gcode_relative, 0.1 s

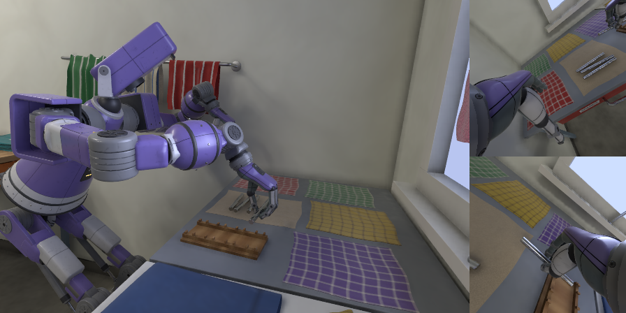R 655 -65 840, 0 0 -100, 100 1 0, 4, tips 16 37 124, 21 56 125, 4 56 124, -13 55 121. L 416 328 953, 0 0 -100, -100 0 0, 96, tips 15 12 123, 21 -106 124, 4 -106 125, -13 -107 122. Base. Camera 778 -838 1157, -25 94 -21, 96 27 6

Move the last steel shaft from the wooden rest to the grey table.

T1 G91 G1 X-1.8 Y16.3 Z-0.1 A0.0 B0.0 C0.6 S0.0
